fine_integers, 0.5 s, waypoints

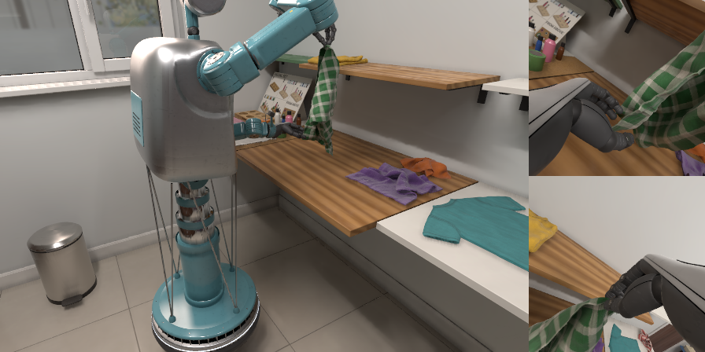R 540 -83 1271, 38 -14 -91, 86 -31 41, 0, tips 15 37 125, 22 50 126, 5 49 125. L 506 -4 903, 67 -67 -31, -71 -71 0, 36, tips 15 -21 124, 21 -72 125, 4 -72 125. Base. Camera -303 -1104 1328, 44 80 -41, 87 -49 -2
54043,-8266,127078,22743,15964,3392,0,1529,3709,12470,2188,5024,12563,528,4923,12514,50561,-423,90301,20659,-8551,14927,3632,1516,-2093,12434,2117,-7231,12490,433,-7220,12497,0,0,0

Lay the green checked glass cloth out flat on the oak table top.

54025,-8251,127100,22744,15964,3396,0,2051,7618,10378,1736,2344,11076,466,3674,11776,50858,-660,90190,20655,-8566,14892,2703,1516,-2693,12434,2117,-6932,12490,433,-6820,12497,20,24,0
